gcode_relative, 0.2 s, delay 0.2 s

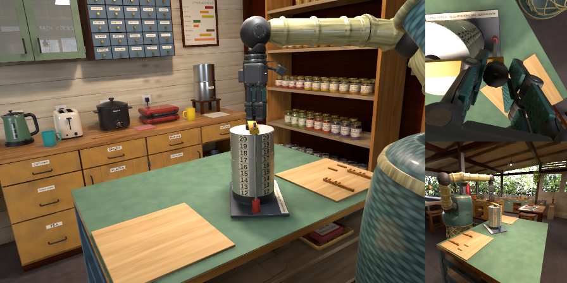R 589 71 345, 0 1 -100, -69 73 1, 31. Camera -212 561 529, 88 -38 -27, -41 -91 -6

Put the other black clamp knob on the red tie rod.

G91 G1 X1.1 Y0.9 Z-3.5 A0.0 B0.0 C0.0 S19.8
